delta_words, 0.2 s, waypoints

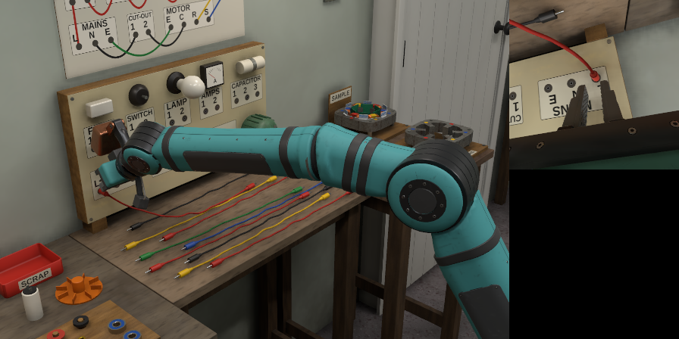R -341 592 1248, -54 61 57, -72 0 -69, 19. Base. Camera 723, -1 41 91, 100 3 0

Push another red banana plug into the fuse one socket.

R right 32 up 19 away 4 tipnear 2 cw 10 tipright 1 close 1 B500500500
